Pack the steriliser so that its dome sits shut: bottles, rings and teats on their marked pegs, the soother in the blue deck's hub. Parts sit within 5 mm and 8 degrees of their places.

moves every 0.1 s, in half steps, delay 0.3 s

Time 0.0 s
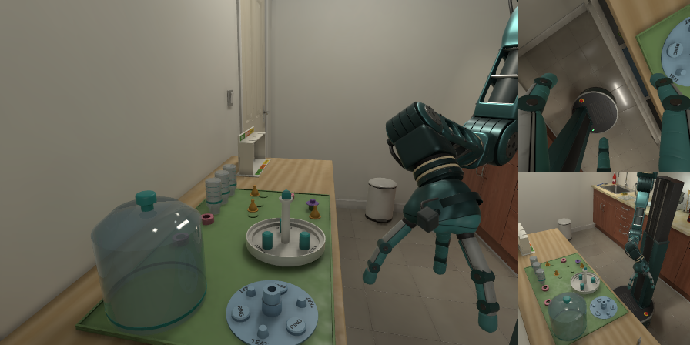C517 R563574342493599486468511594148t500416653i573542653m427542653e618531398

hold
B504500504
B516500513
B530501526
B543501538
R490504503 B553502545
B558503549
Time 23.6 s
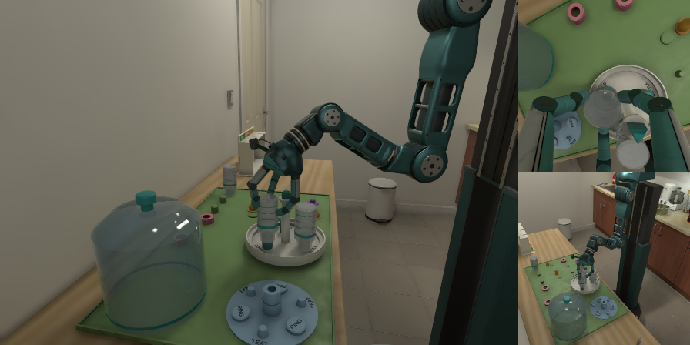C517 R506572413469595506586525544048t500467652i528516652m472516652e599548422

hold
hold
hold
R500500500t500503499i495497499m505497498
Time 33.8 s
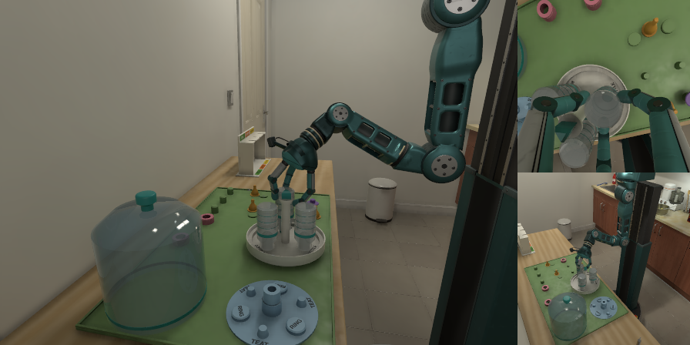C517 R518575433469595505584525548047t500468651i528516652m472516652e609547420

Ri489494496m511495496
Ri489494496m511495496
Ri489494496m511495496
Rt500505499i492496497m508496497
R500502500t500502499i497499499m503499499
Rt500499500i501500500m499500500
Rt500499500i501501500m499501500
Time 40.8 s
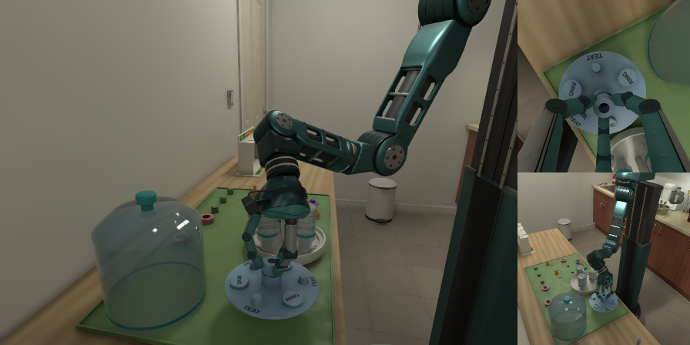C517 R506577364486598486466508594026t500480652i518511652m481511653e568539409

R506456528502538496500
R506462530502538496500
R507466532502536496500
R507468534502536498500
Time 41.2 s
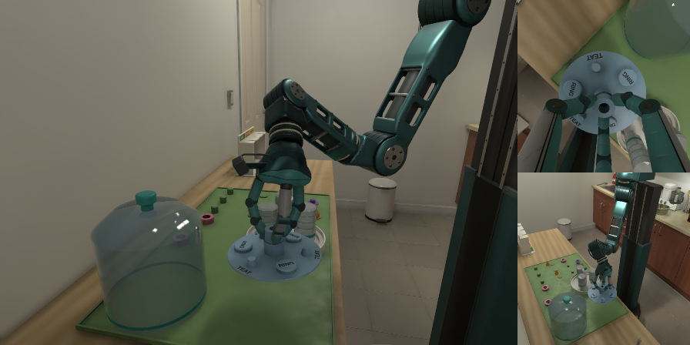C517 R507564369487599490493509599025t500480652i518511652m481511653e568540410

R507472534504536498500
R507476536504536498500
R507478538502538498500
R507482540502538498500
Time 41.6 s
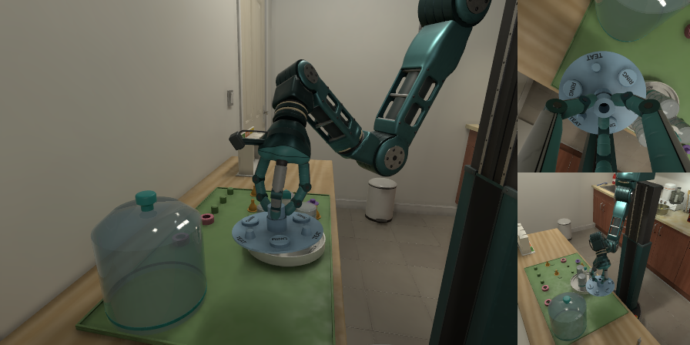C517 R508556376487599495522508597025t500480652i518511652m481511653e569540411

R507484542502536500500
R510486543502536500500
R510488545504536500500
R508488548504538500500
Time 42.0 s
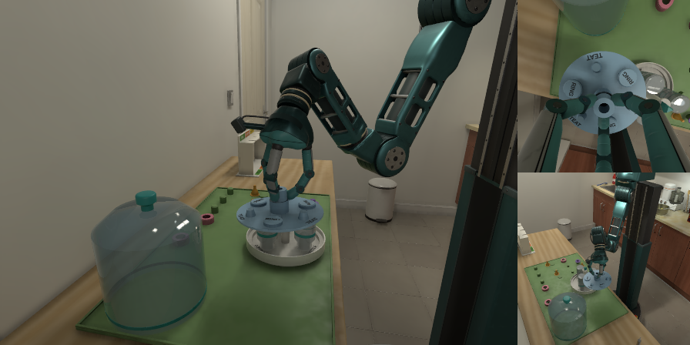C517 R510551385488599500551506586025t500480652i518511652m481511653e571541413

R510490549502538502500
R510492553502536502500
R511492559504536502500m519488488
R514494567504536502500
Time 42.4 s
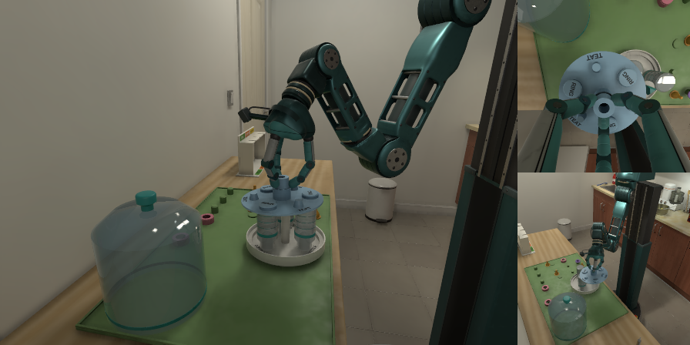C517 R512548394489599504571505571025t500480652i518511652m481511653e573542414

R514500571504536502500
R513510565502532502500
R510520553502524502500
R507522532502516502500
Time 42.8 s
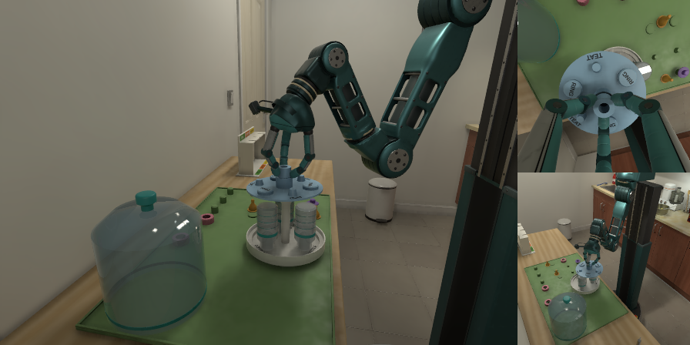C517 R515547409490599510589505545025t500480652i518511652m481511652e577544418

R503518512502510502500
R500510502m518489490
hold
hold
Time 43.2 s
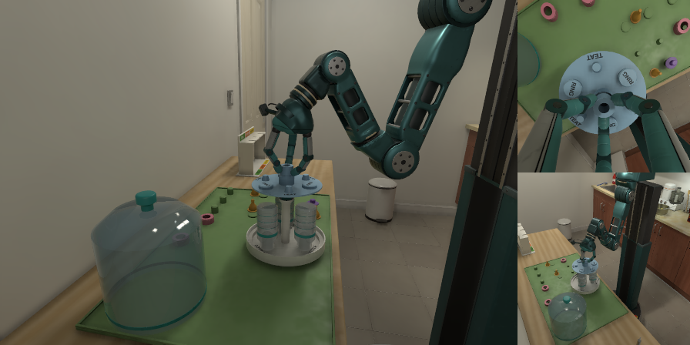C517 R517551419490599512595506530025t500479652i518511652m482510652e583545420

R500500500
hold
hold
R502512500502500502500
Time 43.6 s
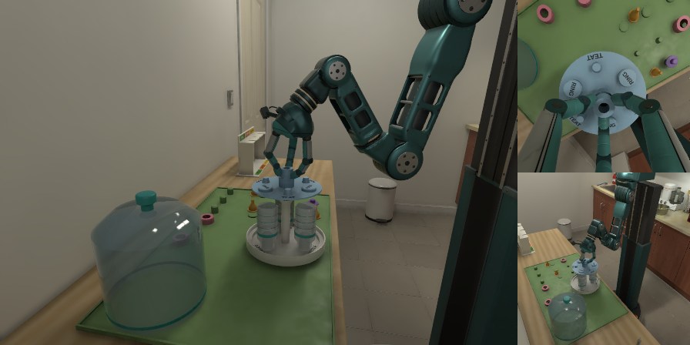C517 R517552419490599513596506529025t500479652i518511652m482510652e583545420

R502526498502502504500
R502528498
R502524500
R500518500
R500512500
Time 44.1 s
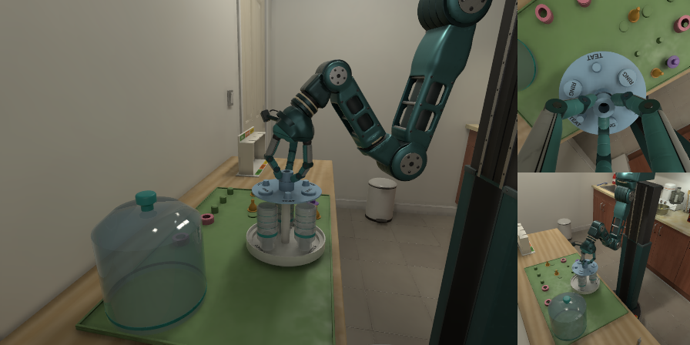C517 R517555419489598514596507528025t500479652i518511652m482510652e588546420

hold
hold
R500502500t500511495i486491493m513491493
Rt500504499i495497498m505497498
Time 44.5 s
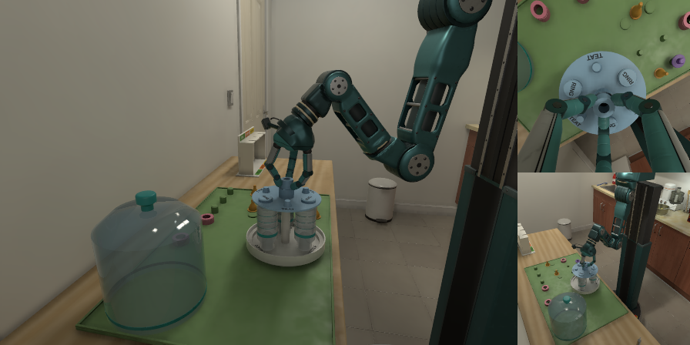C517 R517559419488598514596507528025t500479652i518511652m482510652e590547421

Rt500499500i501500500m499500500
Rt500499500m499501500
R500504500t500499500i501501500m498501500
Rt500498500i502501500m498501500
Rt500494500i505503500m495503500
Rt500494499i505503500m495503500
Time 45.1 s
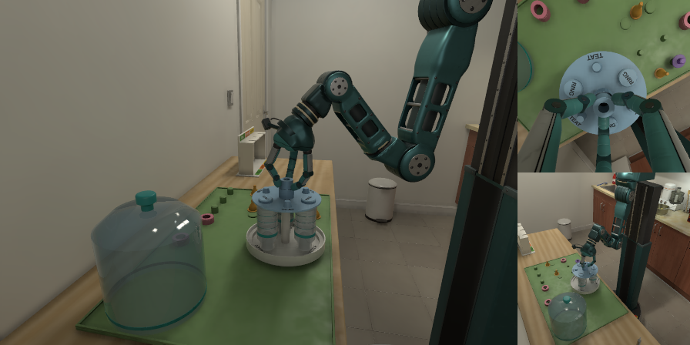C517 R517559419488598514596507528029t500477653i520511653m481511652e590547421

hold
Rt500498500
R500496500
R500482500
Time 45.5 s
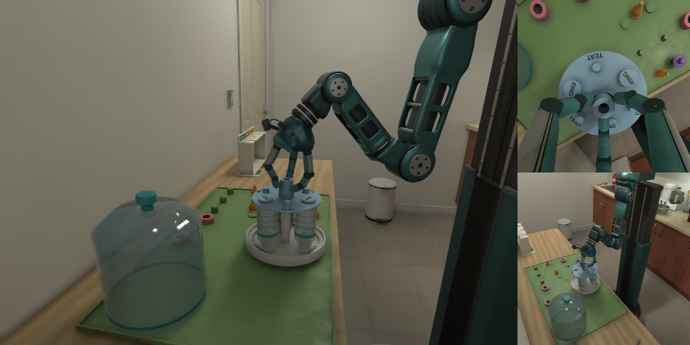C517 R517559419488598514596507528040t500472652i524514653m476514652e591547421

R498464502498500502500
R487448509495500512500
R474444520492502525500t500497500i503501500m497502500
R453470536491504533500t500493500i506503500m494504500
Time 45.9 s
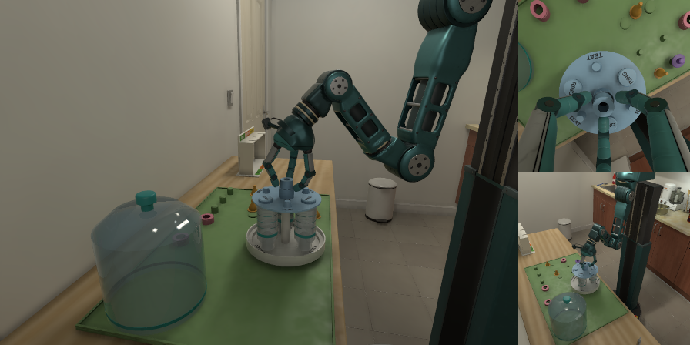C517 R517558419488598514596507528042t500470653i525515653m475514652e590547421

R436502547491506535500t500494500
R428526550493508535500
R426540552493510535500
R424552552495512531500
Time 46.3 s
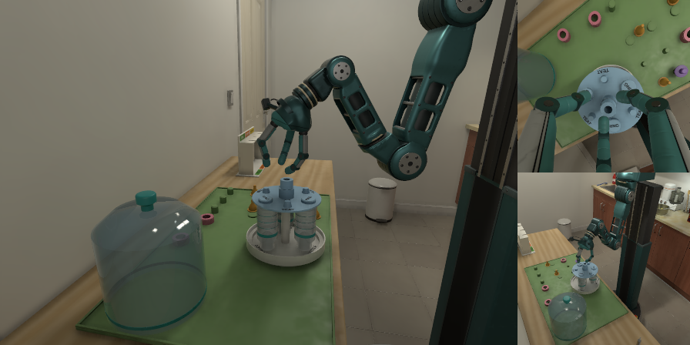C517 R511548423473596509593524526048t500467653i528516653m472516652e587546422

R422558553496514522500
R422560553497516512500
R422562551498516502500
R422564551499516492500
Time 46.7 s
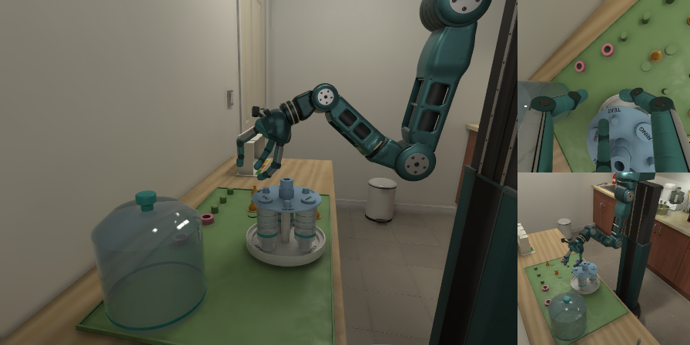C517 R494555434451587507587547518056t500464653i531518653m469518652e593547424

R422566549501516484500
R424568547502516476500
R427570544504514472500
R443566535504512474500
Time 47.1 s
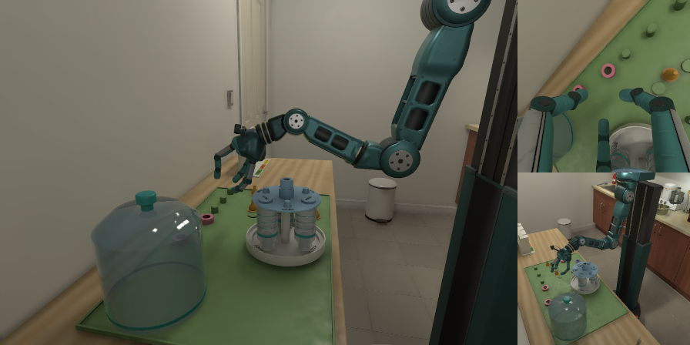C517 R478568446451586511587549507056t500464653i531518653m469518652e583545426

R458560524502508478500
R477544512503506486500
R492526505503504492500
hold
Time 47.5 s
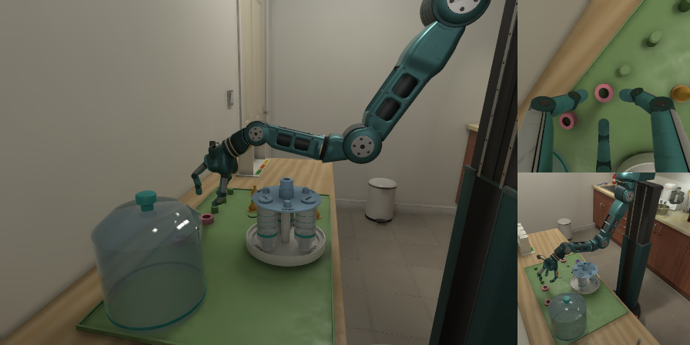C517 R463583456469594517595531498056t500464653i531518653m469518652e562537431

R502502498
hold
hold
hold
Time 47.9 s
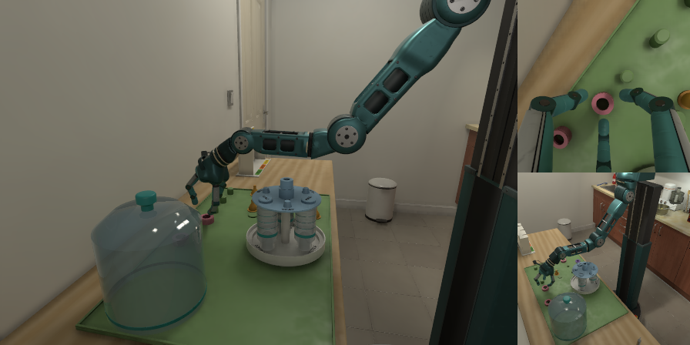C517 R460590458477596519597524495056t500464653i531518653m469518652e555532432

R498508496496500494500
R495516492491500489500
R493520491487500483500
R495524492482500479500t500503500i497498500m502499500
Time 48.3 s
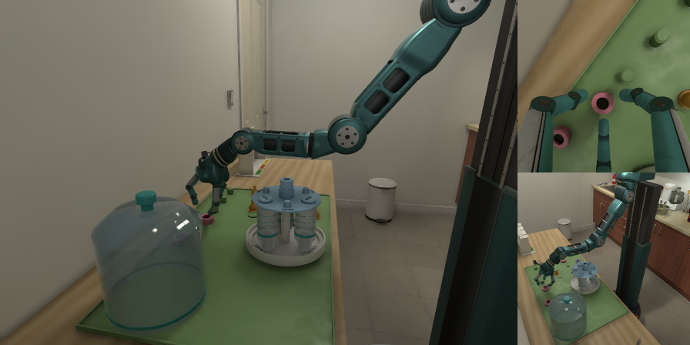C517 R460590457477595519597524495056t500464653i531518653m469518652e555532432

R496526496485500483500t500505500i495497500m504498500
R498528498491498491500t500505500
R500524498t500505500i495497500m504498500
R502514500t500505500i495497500m504498500
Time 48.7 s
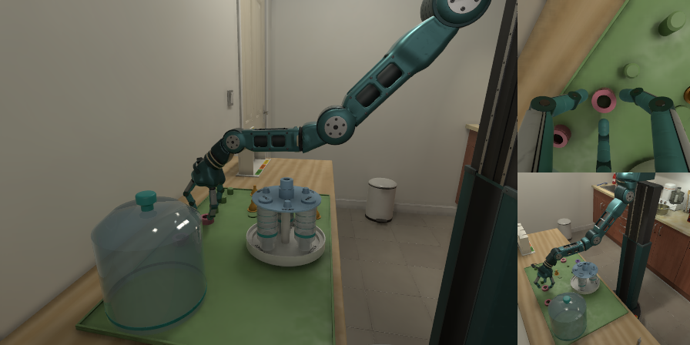C517 R460594455489599509599512493055t500464653i531518653m469518652e547525435

R502506500t500505500i495497500m504498500
Rt500501500i498499500m501500500
Rt500503499i495497498m504498499
Rt500507497i491495496m508495497
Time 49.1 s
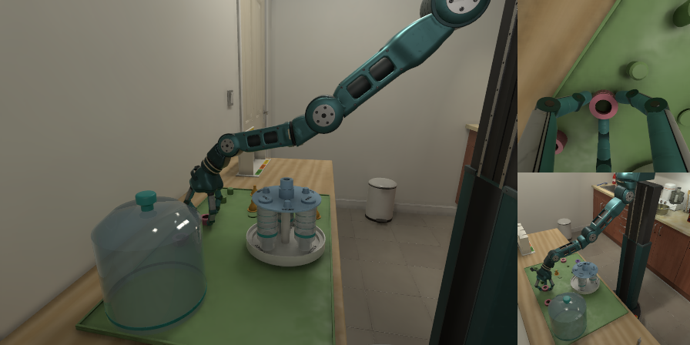C517 R459599455493600505600508494043t500471653i525514653m473515652e541520436

R500500500
R500486500
R500466500500498504500t500506498
R502442498503494512500t500507498m508495497
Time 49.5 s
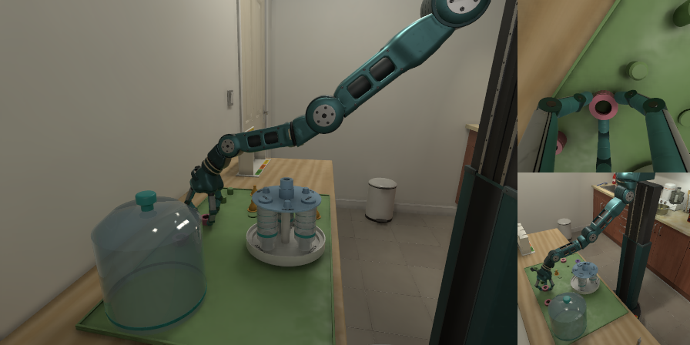C517 R460599455493600505600508494040t500472652i523514652m474515652e542520436

R508424495503490518500t500508497i490494496m510494496
R511410489504486520500i489494495
R517402483506484522500
R524404474506482522500
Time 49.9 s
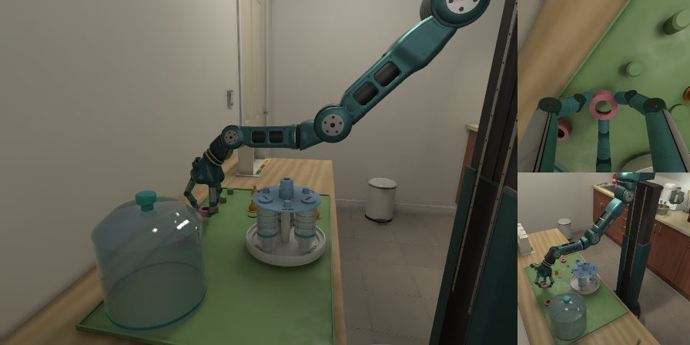C517 R460590455487599506599514497039t500472652i523513652m475515652e547526435

R531412463506480520500
R540424451505478518500
R549438438505476516500
R558456429505474510500
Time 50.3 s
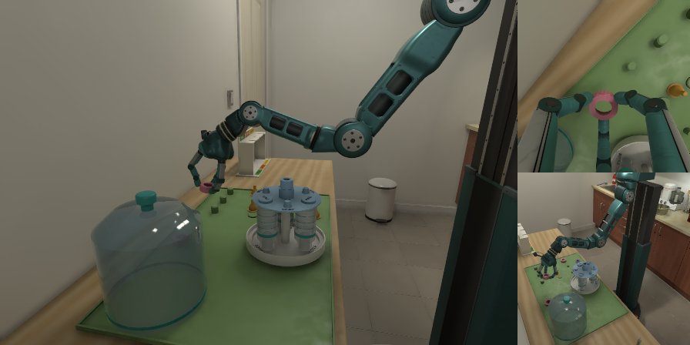C517 R464569450470595508595529510039t500473652i523513652m475515652e559535433

R564470424504474506500
R568476428504472502500
R573478434504472496500
R579478441505472492500
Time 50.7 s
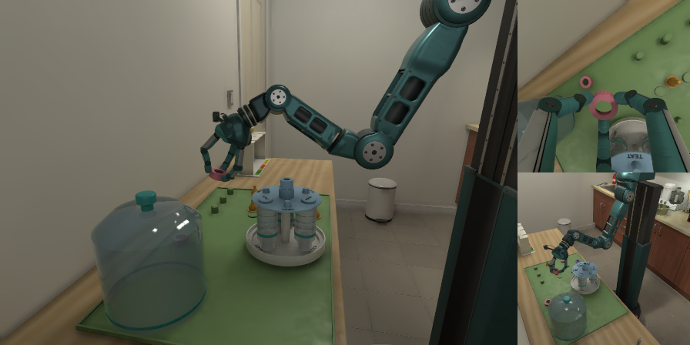C517 R475557436459591505588538528039t500473652i523513652m475515652e570541428

R584478449505472488500
R589478458505474484500
R592478466504476480500
R594480472504478478500
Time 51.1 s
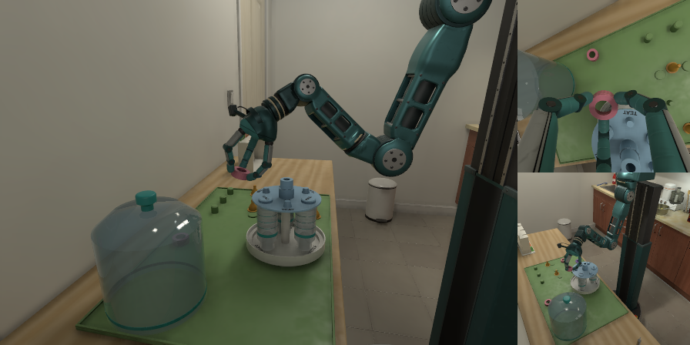C517 R494551421462593500580533550039t500473652i523513652m475515652e581545424

R594486476502480478500
R593506480502482478500
R587528483502484478500
R561546487502488480500
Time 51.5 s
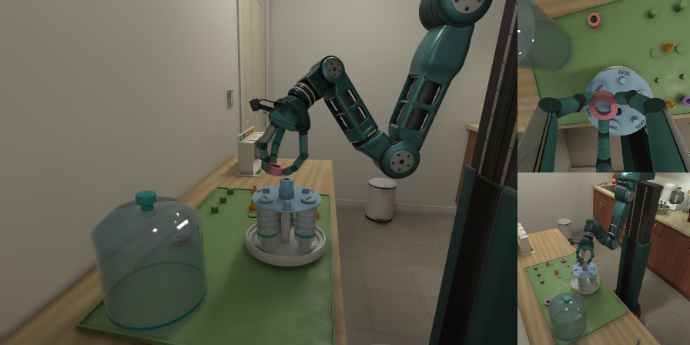C517 R515547415476597498575520563039t500473652i523513652m475515652e584546423

R533554491503490484500
R512542495501494488500
R502526498500496494500
R498514500500498498500
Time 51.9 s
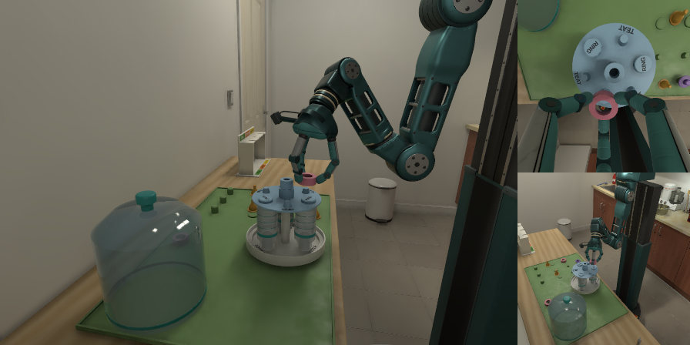C517 R529554412488599499571510570039t500473652i523513652m475515652e592547423

hold
hold
hold
hold
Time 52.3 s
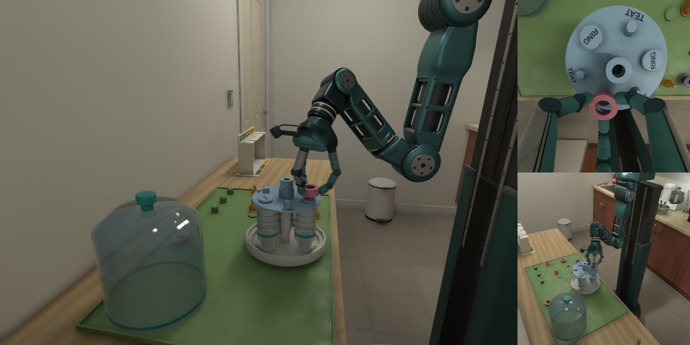C517 R529560412492600499569506572039t500473652i523513652m475515652e595547422

R498504500496500502500
R498508502492500505500
R500516502494500504500
R502524502
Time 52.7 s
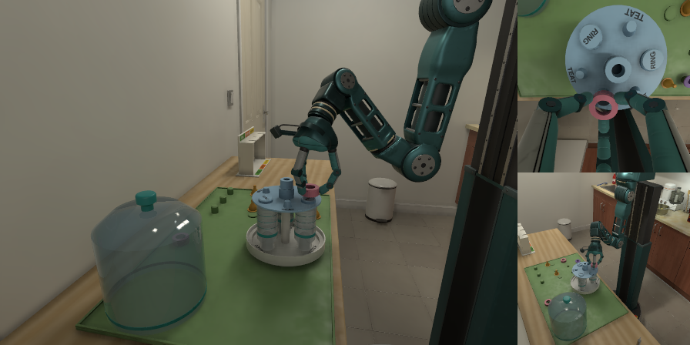C517 R529560411492600498569507572039t500473652i523513652m475515652e595547422

R502520500i490494496m510493496
R500510500
R498504500
hold
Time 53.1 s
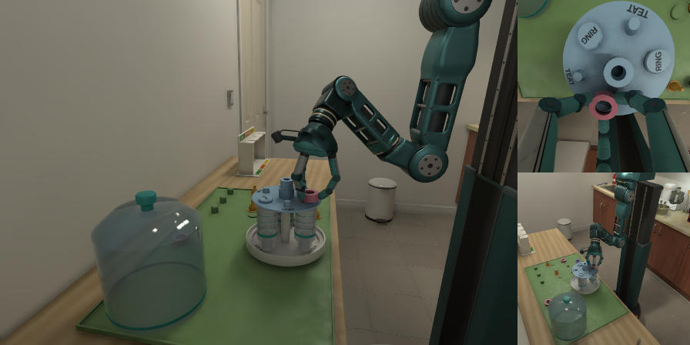C517 R529564412490599495569511572039t500473652i523513652m475515652e600548422

R500500500
hold
Rt500506498i492496497m508495497
Rt500502499i497499499m503498499
R500502500t500499500i501500500m499500500
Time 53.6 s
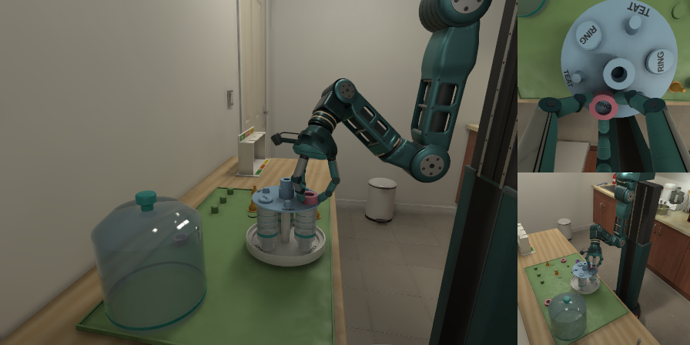C517 R529564412490599495569511572039t500473652i523513652m475515652e601548422

Rt500499500m499501500
Rt500498500i501501500m498501500
Rt500498500i502501500m498501500
Rt500497500i503502500m497502500
Rt500497500i504502500m498501500
